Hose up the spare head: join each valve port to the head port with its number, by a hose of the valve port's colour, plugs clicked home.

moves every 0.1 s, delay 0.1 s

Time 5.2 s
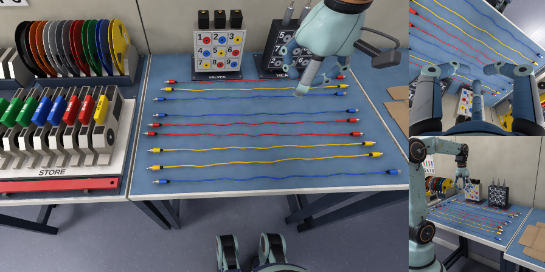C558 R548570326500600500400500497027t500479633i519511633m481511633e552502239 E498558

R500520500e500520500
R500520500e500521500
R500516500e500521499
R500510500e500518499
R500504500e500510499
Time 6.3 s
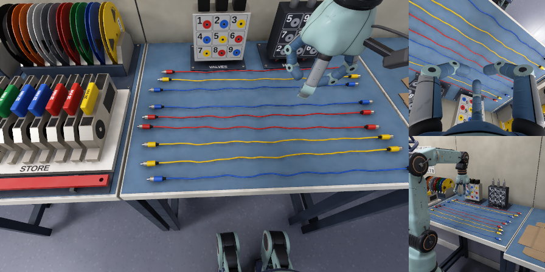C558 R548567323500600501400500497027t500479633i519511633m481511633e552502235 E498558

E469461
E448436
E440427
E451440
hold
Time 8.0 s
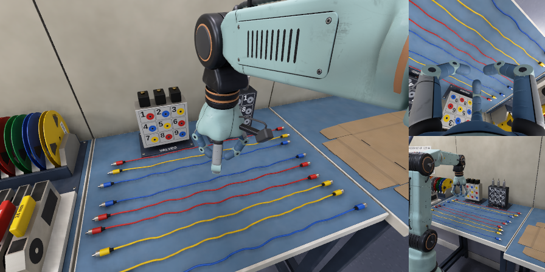C538 R505581331500600500407500463027t500479633i519511633m481511633e547510253 E482538

R453518509500494502500
R453518509500494501500
R453518509500494501500
R452518509500494502500
R453518509500494502500
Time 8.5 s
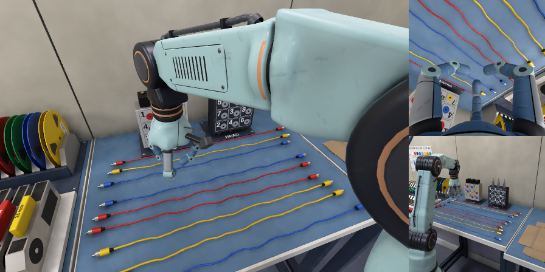C538 R476592336498600500412498452027t500479633i519511633m481511633e533517271 E482538

R454518509500494502500
R454518509500494502500
R453517509500494502500
R453517509500494501500
R455519509500494501500
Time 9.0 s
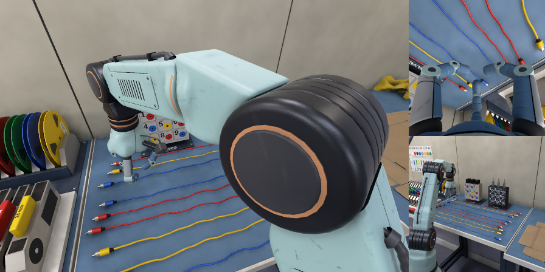C538 R453600341496600499418496443027t500479633i519511633m481511633e519526281 E482538

R463522507500495502500
R473524505500497502500
R486522503
R496517501
R500509500
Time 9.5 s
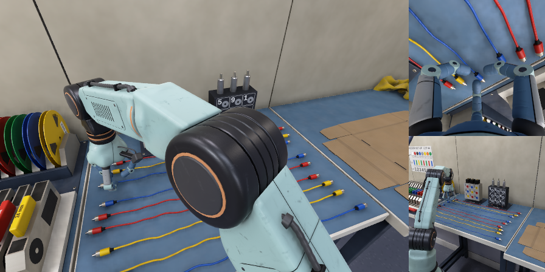C538 R438612344495600498422495438027t500479633i519511633m481511633e506538288 E482538

R501503500
hold
hold
hold
R492504503
R485508505
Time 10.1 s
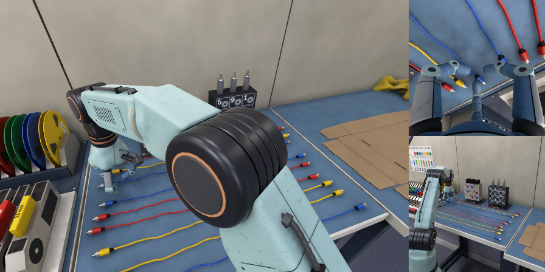C538 R438614344495600498422495438027t500479633i519511633m481511633e506538288 E482538

R482510506
R483510506
R487510505500501500500
R492510503
R496510501
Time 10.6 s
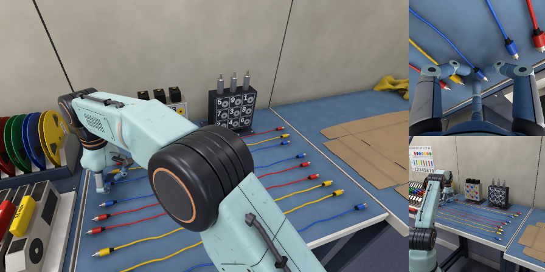C538 R429619347495600498421495439027t500479633i519511633m481511633e499548292 E482538

R499508500
R500505500
hold
hold
Rt500503501i496498500m505498500
hold
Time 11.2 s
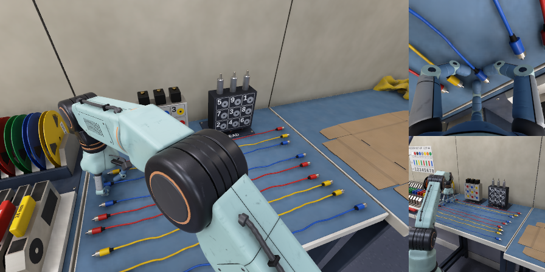C538 R428621347495600498421495439027t500479632i519511632m481511633e497549293 E482538

Rm505498500
Rt500503501i496497500m504497500
Rt500503501i498499500m504497500
Rt500503501i501500500m500499500
Rt500503498i494497496m506497496
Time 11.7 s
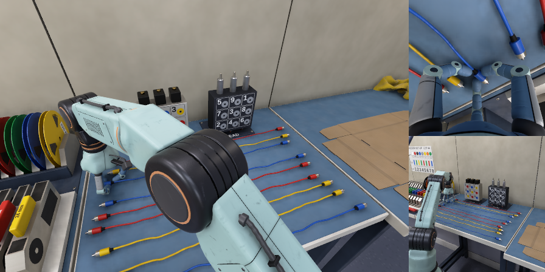C538 R428621347495600499421495439018t500482632i515508633m486508633e497549293 E482538

Rt500512492i482490486m517490486
Rt500518486i473485475m526486475
Rt500519486i472485473m526486473
Rt500517488i472484474m524491477
Ri474482475m524494479
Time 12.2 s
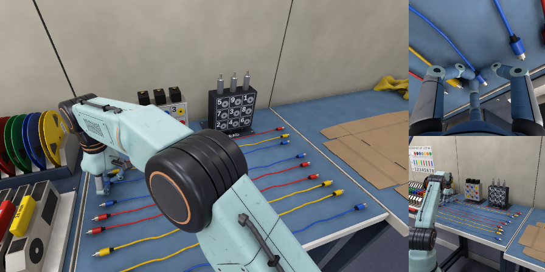C538 R428622347495600498421495439007t500489628i511509630m491498627e498549293 E482538

Rt500515491i477482478m523495482
Rt500515490i477481477m524495481
Rt500516489i476480475m525494479
R500494500t500513491i479482479m522496483
R500483500501501500500t500510493i483484484m518498487
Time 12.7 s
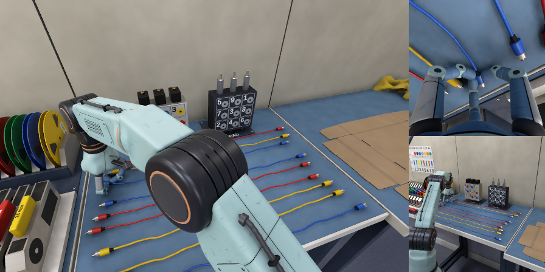C538 R428622347495600498421495439007t500490629i509511631m491497628e498549293 E482538

R508475503501507502500t500506496i488486488m514501492
R521475507502516505500t500503499i493488493m509504497
R531481510503523506500t500501500i495490495m507505499
R535486511503527507500t500501500i495491495m506505499
R535489512503528507500t500502499i493491494
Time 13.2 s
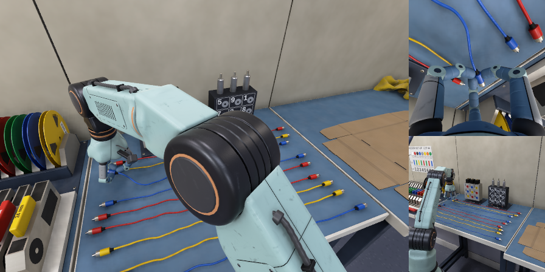C538 R438610351488599504408490462009t500488631i511510633m490497630e511535288 E482538

R536490512504528507500t500504498i491491493m509503497
R536492511504528507500
R536494511504528507500
R535495512503528507500
R535497512503528507500
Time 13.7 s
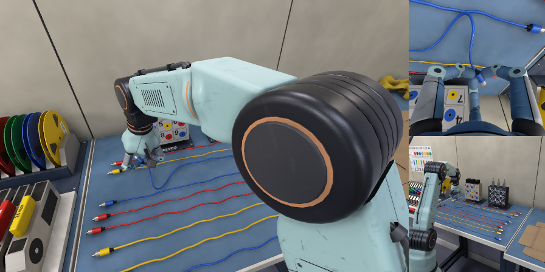C538 R456606357480596518403478508009t500488631i511510633m491498630e524525281 E482538

R534499511503528506500
R534500511504528506500
R534501512504528507500
R534502513504528507500
R528506516503524506500
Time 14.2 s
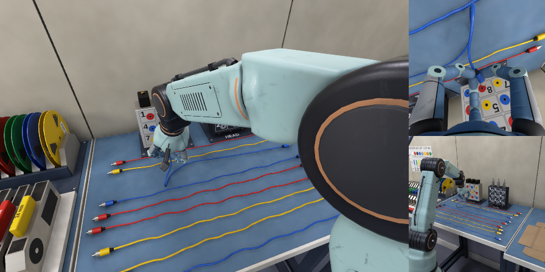C538 R475605364481592535424464554009t500488631i511510633m491498630e534518274 E482538

R518512521502519504500
R509515522501512502500
R501512518501505501500
R497508512
R498505506
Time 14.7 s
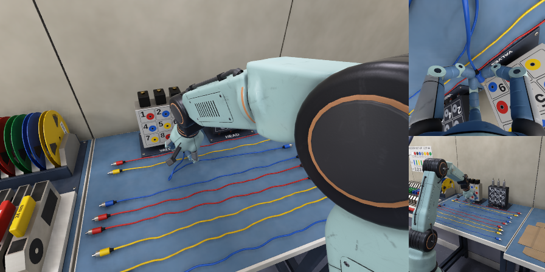C538 R484611374486589543446457572009t500488631i511510633m491498630e533520278 E482538

hold
hold
R499500500
hold
hold
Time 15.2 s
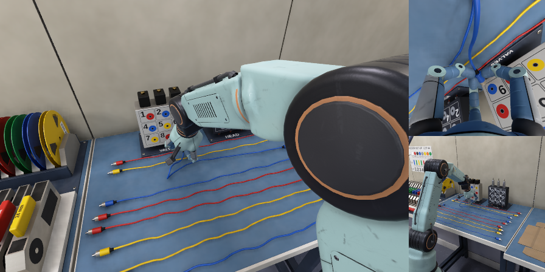C538 R483612376486589543446456572009t500488631i511510633m491498630e532521280 E482538

hold
hold
R499499506
R497498512501501501500
R496498514501502501500
